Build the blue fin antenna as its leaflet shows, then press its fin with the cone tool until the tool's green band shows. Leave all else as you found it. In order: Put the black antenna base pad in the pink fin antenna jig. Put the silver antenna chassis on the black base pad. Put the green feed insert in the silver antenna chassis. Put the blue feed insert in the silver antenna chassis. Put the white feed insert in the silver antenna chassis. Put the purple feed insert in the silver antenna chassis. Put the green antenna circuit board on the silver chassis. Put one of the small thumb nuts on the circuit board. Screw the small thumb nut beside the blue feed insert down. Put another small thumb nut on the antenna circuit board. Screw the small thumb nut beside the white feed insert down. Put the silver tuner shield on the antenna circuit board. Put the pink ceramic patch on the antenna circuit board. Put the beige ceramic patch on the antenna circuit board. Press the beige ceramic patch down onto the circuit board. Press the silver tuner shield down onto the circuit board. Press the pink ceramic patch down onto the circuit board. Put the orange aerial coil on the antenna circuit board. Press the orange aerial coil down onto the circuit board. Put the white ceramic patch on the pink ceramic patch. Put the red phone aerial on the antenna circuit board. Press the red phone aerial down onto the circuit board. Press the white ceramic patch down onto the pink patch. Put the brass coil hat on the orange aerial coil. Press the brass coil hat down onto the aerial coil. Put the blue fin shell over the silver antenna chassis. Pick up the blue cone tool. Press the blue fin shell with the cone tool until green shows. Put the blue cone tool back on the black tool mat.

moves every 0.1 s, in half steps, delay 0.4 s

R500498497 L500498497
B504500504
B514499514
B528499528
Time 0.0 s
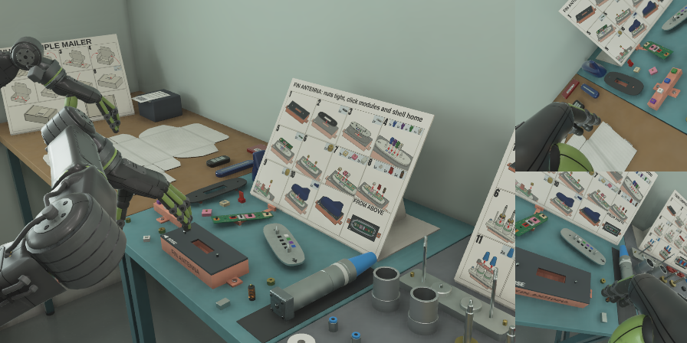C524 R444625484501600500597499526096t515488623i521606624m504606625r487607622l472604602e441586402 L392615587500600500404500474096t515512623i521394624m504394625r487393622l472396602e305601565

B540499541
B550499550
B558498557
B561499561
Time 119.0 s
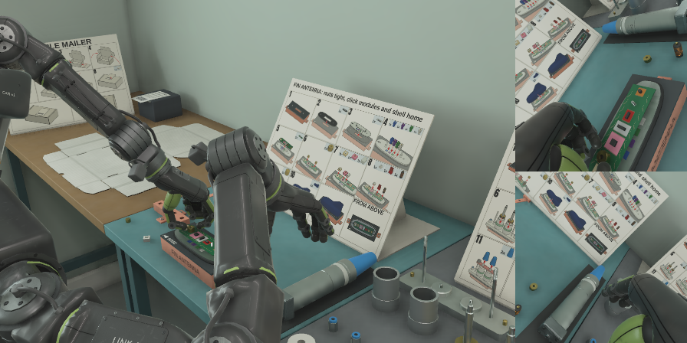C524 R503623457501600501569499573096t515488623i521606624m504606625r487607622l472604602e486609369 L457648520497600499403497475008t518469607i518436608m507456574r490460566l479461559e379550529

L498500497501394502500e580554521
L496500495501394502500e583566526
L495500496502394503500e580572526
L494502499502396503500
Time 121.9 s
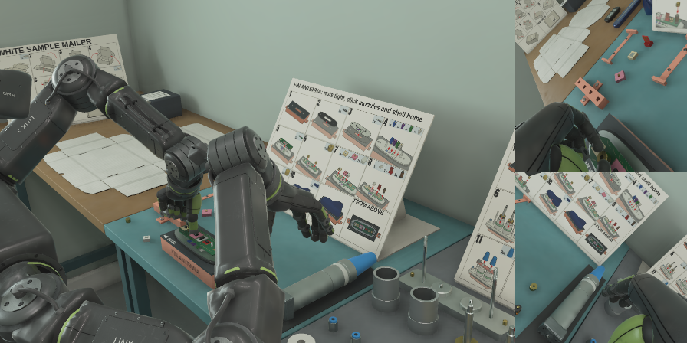C524 R503623457501600501569499573096t515488623i521606624m504606625r487607622l472604602e486609369 L456647520497600498516499401003t518467607i519442608m507456569r490459561l479460555e404572541

L501500502497604500500e429534572
L502500499497604500500
L502498499496602498500t500495497i500505497m500500499r499499499l500500499
L502498499496594498500t501493497i501507497m500500498r499499498l500499498e443550551
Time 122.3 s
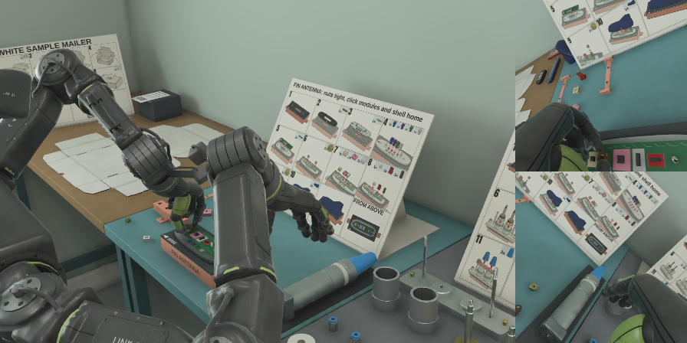C524 R503623457501600501569499573096t515488623i521606624m504606625r487607622l472604602e486609369 L456648520498600499442497418003t518467607i519442608m507456568r490459560l479460555e391574555

L502498499498588497500
L502498499498586497500t501492496i502508496m500499498r500499498l500499498
L500498497498584497500e493566527
L500498497499582498500m500499498r500499498l500500498e514592527
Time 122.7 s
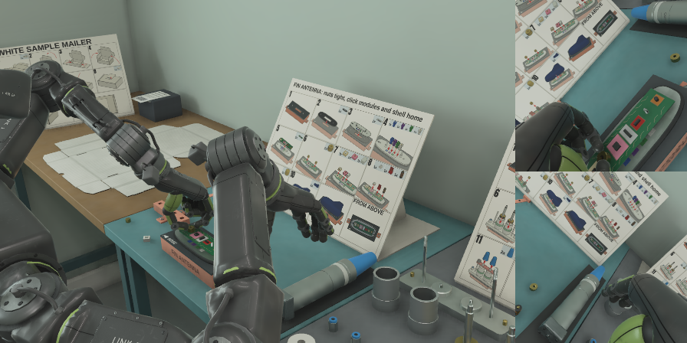C524 R503623457501600501569499573096t515488623i521606624m504606625r487607622l472604602e486609369 L457648520497600498402497481003t518467607i518442608m507456567r490458560l479460554e377584568

L500498497497588500500e531602519
L500498497497594500500
L499498496497600500500
L499498496497604500500
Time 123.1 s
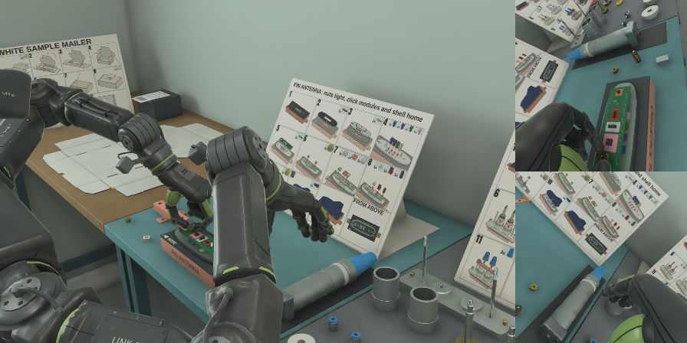C524 R503623457501600501569499573096t515488623i521606624m504606625r487607622l472604602e486609369 L457648520498600499409498542003t518467607i519442608m507455565r490457558l478459552e375599574

L498498494496606498500
L496498495496606498500
L496500495499606498500e584496449
L495500496500606500500
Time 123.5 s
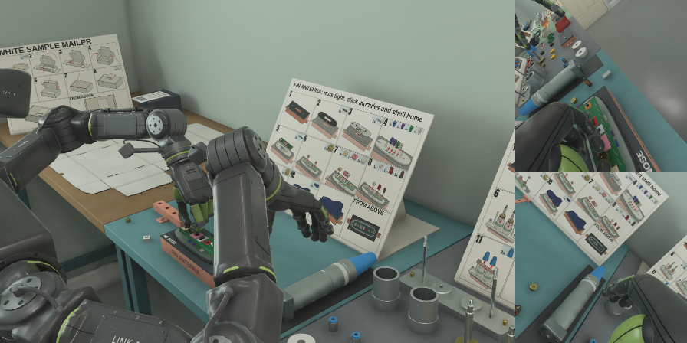C524 R503623457501600501569499573096t515488623i521606624m504606625r487607622l472604602e486609369 L457648519497600499458500591004t518467607i519442608m507455564r490457556l478459551e387612573

L495500496500606500500e572480440
L495500496500606500500e561452438
L493500498500600500500e550432439
L494500499500586500500e532420442
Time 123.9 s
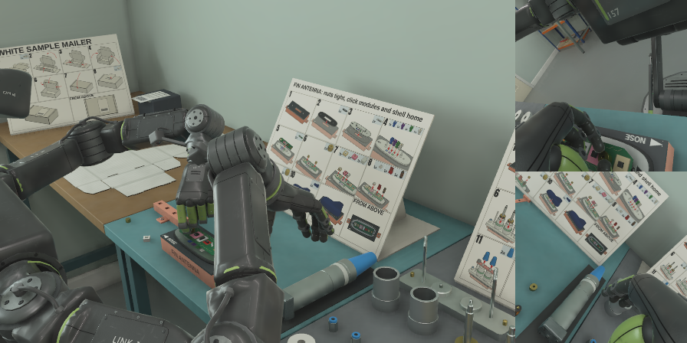C524 R503623457501600501569499573096t515488623i521606624m504606625r487607622l472604602e486609369 L457648519498600498533502594004t519467607i519442608m507455564r490457556l478459551e403614563

L496500501501552502500e516442461
hold
L497498500503504500500
hold
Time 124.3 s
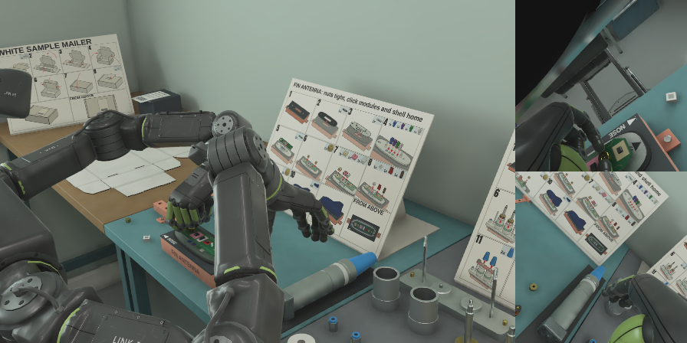C524 R503623457501600501569499573096t515488623i521606624m504606625r487607622l472604602e486609369 L456648518498600497588503547004t519467607i519442608m507455564r490457556l478459551e413601551

Lt499494497i500506497m500500499
Lt500498499i500502499
L497500500501494502500t500501500i500499500m500500501
L499500498501468502500t500504500i500497500m500500501
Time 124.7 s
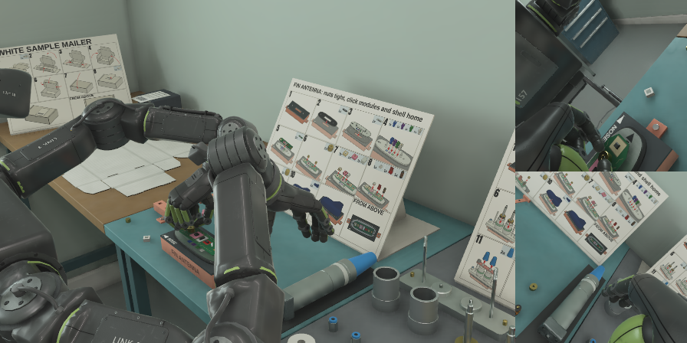C524 R503623457501600501569499573096t515488623i521606624m504606625r487607622l472604602e486609369 L456647519498600498594503533004t519467607i519442608m507455564r490457556l478459551e414598549

L499500498503438500500t500505501i500496500e474496526
L498498501503414500500t500503500i500495500
L498496504504402502500t499500500i499497500m500501505r500502504l501502502
L500496503504396502500t499498499m500500506r500501504l501502505
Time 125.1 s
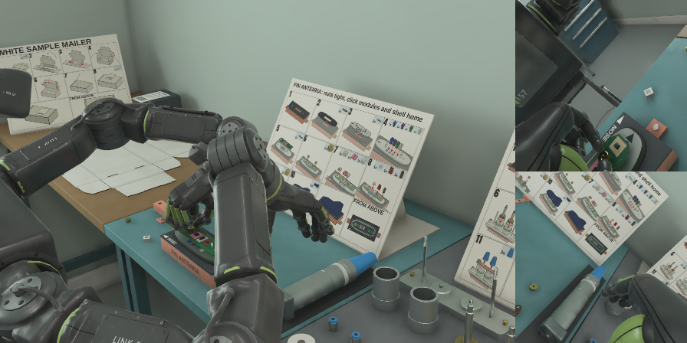C524 R503623457501600501569499573096t515488623i521606624m504606625r487607622l472604602e486609369 L456648518497600498593503537004t519467607i519442608m507455564r490457556l478459551e413599550

L500496503503394500500m499500506r500501503
L500498503503394500500t499499500m499501505r500503504
L498498504503394500500m500501504r500502504l500500502e413476541
L498498504503394500500m500501503
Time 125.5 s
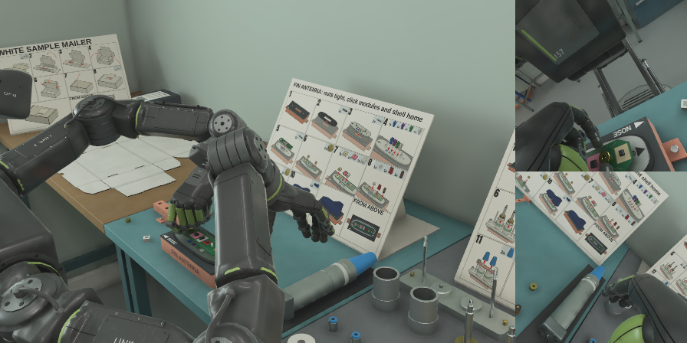C524 R503623457501600501569499573096t515488623i521606624m504606625r487607622l472604602e486609369 L457648518497600499552502585010t519471607i519437608m507456567r490458558l478460552e402598560

L498496504503394500500r500500502l500500502e421444510
L497498502503398500500r500500502
L497498502502404499500l501500502e449406468
L497498502502408499500r500499501
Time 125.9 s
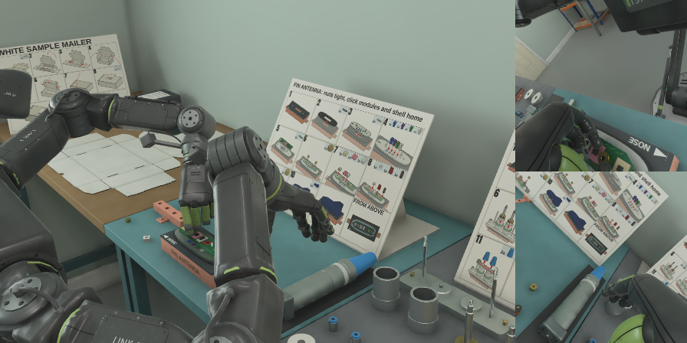C524 R503623457501600501569499573096t515488623i521606624m504606625r487607622l472604602e486609369 L457648519497600499476500597008t518470607i518437608m506457573r490461563l478461556e385594569

L496498501503410500500r500499501e490362394
L494498502504420502500l500500501
L495498504503436500500
L496498505503446500500e515438398
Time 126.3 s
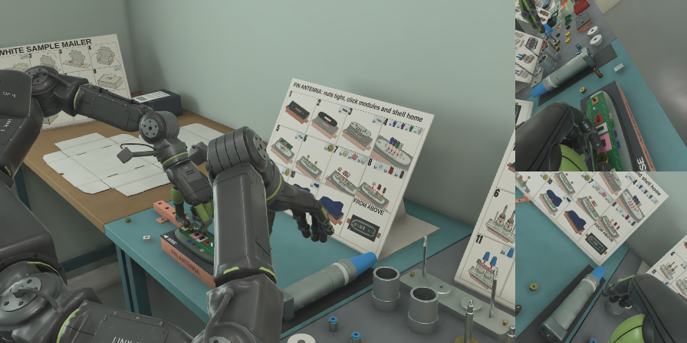C524 R503623457501600501569499573096t515488623i521606624m504606625r487607622l472604602e486609369 L457648520497600498417498556008t518470607i518437608m506457574r490461565l479461558e374574563

L496498505503450500500e513466433
L496498505503450500500e515476442
L497498502503436500500e522478435
L497500500503420500500e529492452
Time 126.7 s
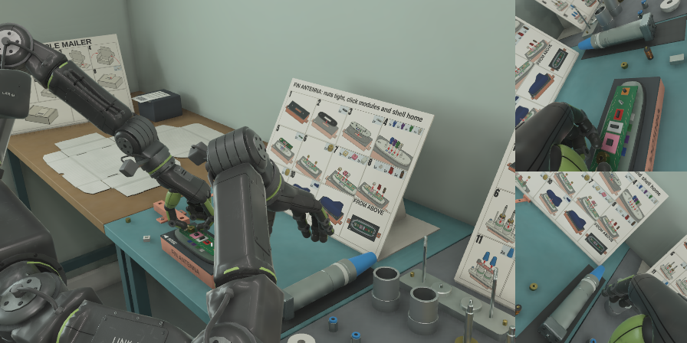C524 R503623457501600501569499573096t515488623i521606624m504606625r487607622l472604602e486609369 L457648520497600498400497505008t518470607i518437608m506457574r490460566l479461560e376553537

L497498500503408500500e537508480
L497498502503400500500e552524504
L497500502503396500500e566536516
L497500500503396500500e576550523
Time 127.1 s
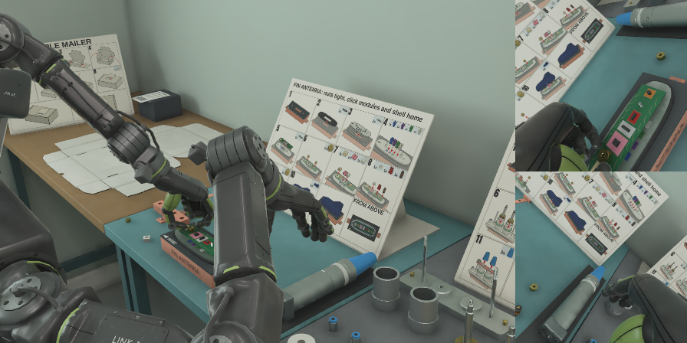C524 R503623457501600501569499573096t515488623i521606624m504606625r487607622l472604602e486609369 L456648520497600499407497462008t518470607i518437608m506457574r490460566l479461560e380549525

L498500497501396502500e580562528
L495500496501394502500e578572530
L495500496502394503500e571564510
L495500496501394504500e564566513
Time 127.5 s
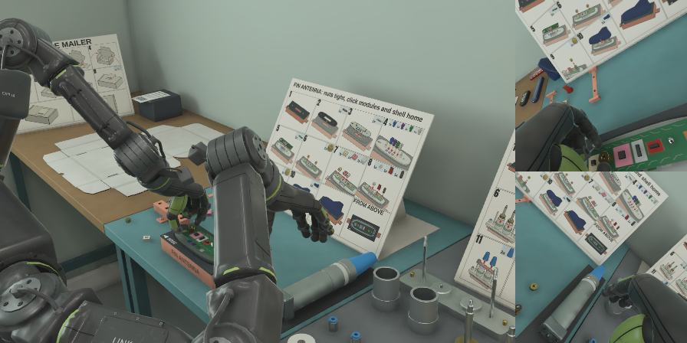C524 R503623457501600501569499573096t515488623i521606624m504606625r487607622l472604602e486609369 L456647520498600499457498410008t518470607i518437608m506457574r490460566l479461560e393556528

L496500495501400502500e554568520
L496502498501408502500e539558516
L497500500501436502500
L497498500500472500500
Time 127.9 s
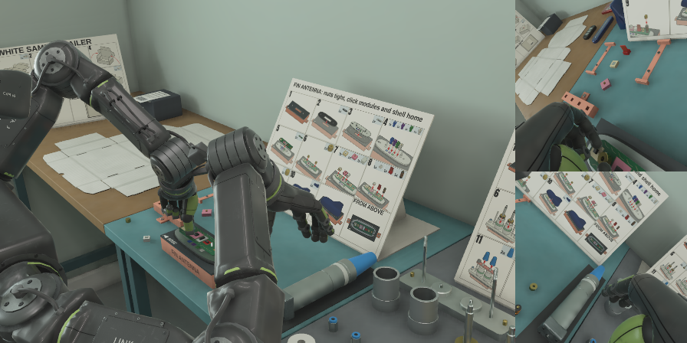C524 R503623457501600501569499573096t515488623i521606624m504606625r487607622l472604602e486609369 L456647520498600499533500405008t518470607i518437608m506457574r490460566l479461560e408569532

hold
hold
Lt500499500i500502500
L498500501t500495500i500505500
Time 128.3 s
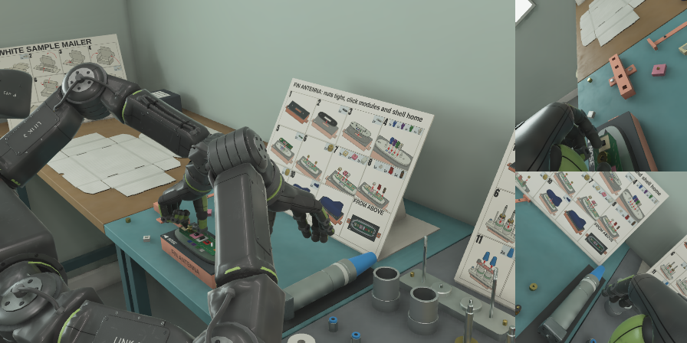C524 R503623457501600501569499573096t515488623i521606624m504606625r487607622l472604602e486609369 L456647519497600499578501438008t518470607i518437608m506457574r490460566l479461560e413577534

Li500505500
Li501506500
Lt500502500i501506500
Lt500501499i500502499
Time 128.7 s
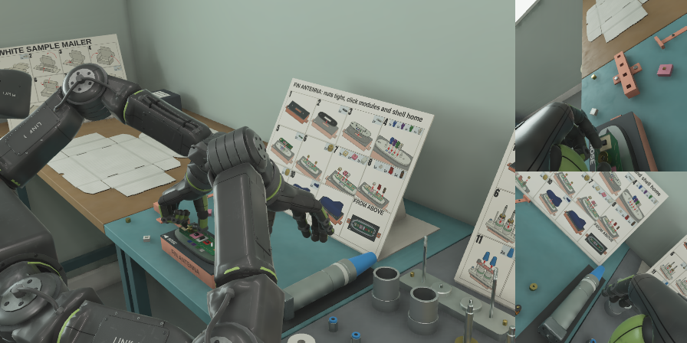C524 R503623457501600501569499573096t515488623i521606624m504606625r487607622l472604602e486609369 L455648519498600499578501438006t518468607i518438608m506457574r490460566l479461560e413577534

Lt500498498i500504497m500500499r500500498l500500498
L498500501498518501500t500496497i500502497m500500497r500500497
L498498501498548501500t501495498i501504498l501500497
L497498502499576498500m500500497r500500497l501499498e476476508
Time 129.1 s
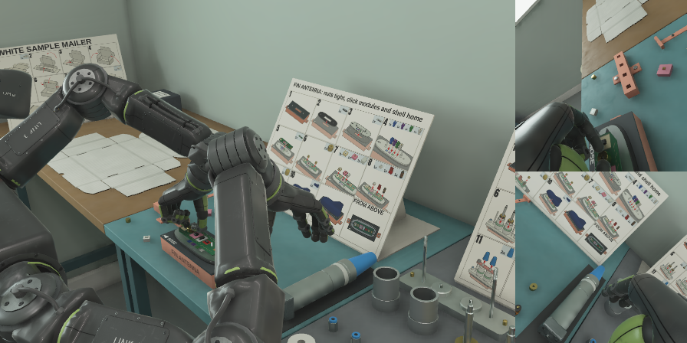C524 R503623457501600501569499573096t515488623i521606624m504606625r487607622l472604602e486609369 L455647519498600499578501438003t517468607i519443609m506457574r490460566l479461560e413577534

L498498504498594497500i501505498m500500497l501499498
L498498504496600498500t500495498i501506497m500500497r500500497l500499498
L501498504496602498500e452484543
L501500504497604500500t500493497i501507496m500500497r500499497l500500498
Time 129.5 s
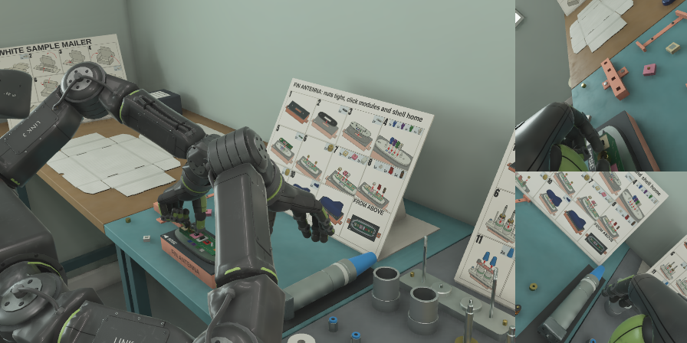C524 R503623457501600501569499573096t515488623i521606624m504606625r487607622l472604602e486609369 L455648519497600499555500416002t518466606i518442608m506457571r490460563l479461557e410575535

L501498502497604500500
L501498502496602498500t500492497i501508496m500500497r500499498l500499498e435512567
L501498502496602498500
L502498499498604497500t501492496i502509496m500499498r500499498l500499498
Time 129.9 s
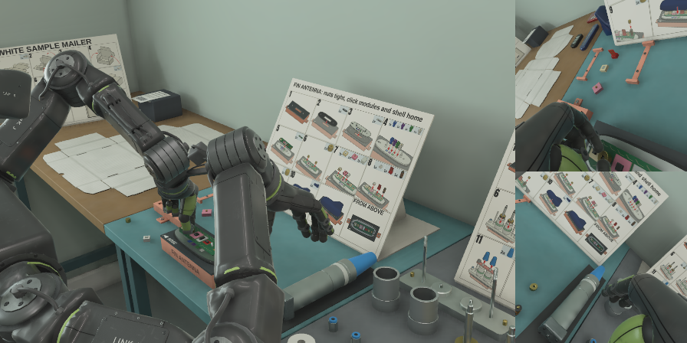C524 R503623457501600501569499573096t515488623i521606624m504606625r487607622l472604602e486609369 L456648520497600498482498402002t518467606i518442608m506457568r490460560l479460555e400571544

L502500499498602497500e431546568
L502500499497598500500
L500498497497592500500i501509495m500499499r499499498l500499499
L500498497496588498500
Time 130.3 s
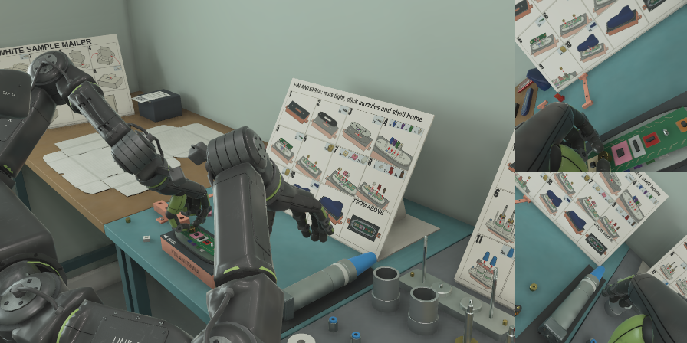C524 R503623457501600501569499573096t515488623i521606624m504606625r487607622l472604602e486609369 L456648520497600498418497442002t518466607i518442609m506456565r490458558l478459553e386577560

L502498496498586497500
L502498496498584497500e498574528
L501498494498586497500e519600526
L499498496499590498500
